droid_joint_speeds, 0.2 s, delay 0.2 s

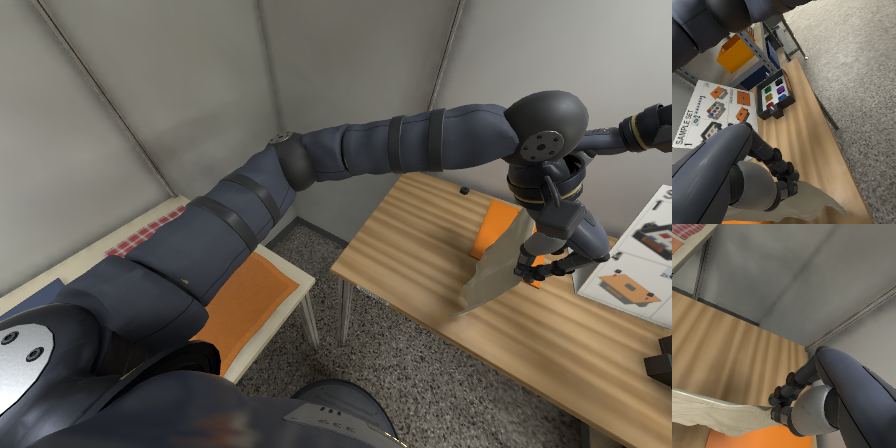R joints 101 48 -90 73 114 -69 -34, 630 -250 268, 0 0 -100, 54 84 0, 0, tips 13 37 125, 23 47 125, 7 50 126, -10 43 56, -22 42 51. L joints 89 0 -71 93 89 -72 0, 387 -194 268, 0 0 -100, 5 100 0, 0, tips 15 -38 125, 23 -47 125, 8 -49 127, -10 -43 56, -22 -42 51. Torso joints 714. Base. Head 20 49. Camera 123 26 573, 62 23 -75, 34 -94 0

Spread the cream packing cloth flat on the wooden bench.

[0.03, -0.38, -0.21, 0.01, -0.14, 0.34, 0.48, 1.00, 0.000, 0.000, 0.000, 0.000, 0.000, 0.000, 0.000, 0.000, 0.000, 0.000, 0.000, 0.000, 0.000, 0.000, 0.000, -0.21, 0.66, 0.07, 0.50, -0.02, 0.09, -0.07, 1.00, 0.000, 0.000, 0.000, 0.000, 0.000, 0.000, 0.000, 0.000, 0.000, 0.000, 0.000, 0.000, 0.000, 0.000, 0.000, -0.015, 0.000, 0.000, 0.00, 0.00, 0.00]
